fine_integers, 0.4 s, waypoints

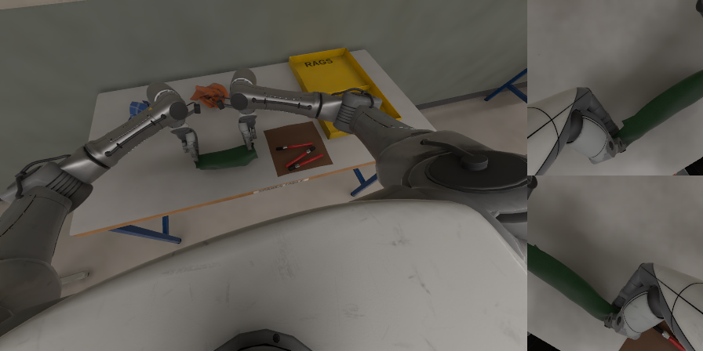R 520 -92 875, -76 5 -65, 65 -4 -76, 0, tips 17 40 134, 19 54 135, 7 49 68, -11 47 60. L 535 117 875, -76 5 -64, -64 4 76, 0, tips 17 -39 134, 18 -54 135, 7 -48 67, -11 -47 60. Base. Camera 116 -19 1462, 41 -14 -90, -31 -95 0
52032,-9239,87548,-17515,-16395,7561,0,1670,3951,13443,1855,5361,13514,679,4877,6761,-1078,4711,6009,53533,11715,87464,16581,-17673,-8259,0,1671,-3950,13432,1838,-5409,13526,701,-4834,6745,-1081,-4708,6008,0,0,0

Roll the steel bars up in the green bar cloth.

49501,-8935,86548,-17484,-16385,7589,0,2247,8280,11082,2747,1278,10820,681,4814,6784,-1077,4649,6002,51001,12018,86464,16547,-17655,-8272,0,2238,-8126,11125,2748,-1260,10745,700,-4824,6781,-1079,-4645,6048,-24,16,0
